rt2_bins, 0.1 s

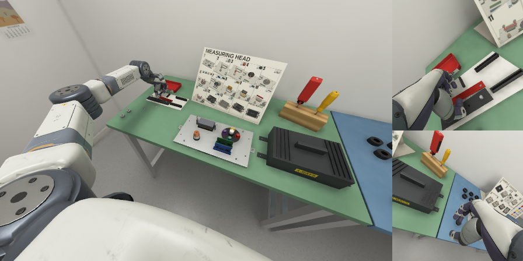R 395 -456 188, 0 0 -100, 98 -21 0, 28, tips 15 26 125, 24 68 125, 7 68 125, -10 40 66, -21 40 59. L 692 504 31, -5 1 -100, -100 5 5, 16, tips 17 -25 106, 17 -69 107, 6 -44 75, -10 -41 66, -21 -39 59. Base. Head 23 49. Camera 122 30 508, 60 26 -76, 39 -92 0

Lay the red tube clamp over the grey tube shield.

0 128 128 128 128 128 128 182 128 128 128 128 128 128 128 128 128 128 128 128 128 128 128 129 128 123 128 128 128 213 128 128 128 128 128 128 128 128 128 128 128 128 128 128 128 128 128 128 128 128
